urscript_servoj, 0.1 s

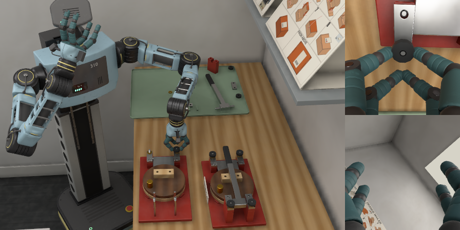R joints 66 28 -26 111 -1 29 120, 350 -68 679, -25 60 75, 29 -70 66, 99, tips 19 -58 131, 19 58 131, -19 58 131, -19 -58 131. L joints 77 49 -81 99 83 -95 110, 472 217 79, -7 4 -100, -51 -86 0, 22, tips 19 20 130, 19 -19 130, -19 -5 130, -19 5 130. Torso joints 728. Base. Camera 1540 -517 1282, -65 43 -63, 56 83 0
servoj([1.1449, 0.4825, -0.4463, 1.9411, -0.0090, 0.4987, 2.0907]) # right
rq_move(28) # right
set_thumb([0.019, -0.058, 0.131]) # right
set_index([0.019, 0.058, 0.131]) # right
set_middle([-0.019, 0.058, 0.131]) # right
set_ring([-0.019, -0.058, 0.131]) # right
servoj([1.3400, 0.8474, -1.4187, 1.7320, 1.4458, -1.6495, 1.9126]) # left
rq_move(205) # left
set_thumb([0.019, 0.020, 0.130]) # left
set_index([0.019, -0.019, 0.130]) # left
set_middle([-0.019, -0.005, 0.130]) # left
set_ring([-0.019, 0.005, 0.130]) # left
set_torso([0.728])
set_base([0.000, 0.000, 0.0000])

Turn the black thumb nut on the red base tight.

set_middle([-0.019, 0.057, 0.131]) # right
servoj([1.3411, 0.8478, -1.4192, 1.7309, 1.4454, -1.6509, 1.8850]) # left
rq_move(241) # left
set_thumb([0.019, -0.004, 0.121]) # left
set_index([0.019, 0.014, 0.113]) # left
set_middle([-0.019, 0.023, 0.110]) # left
set_ring([-0.019, -0.023, 0.109]) # left
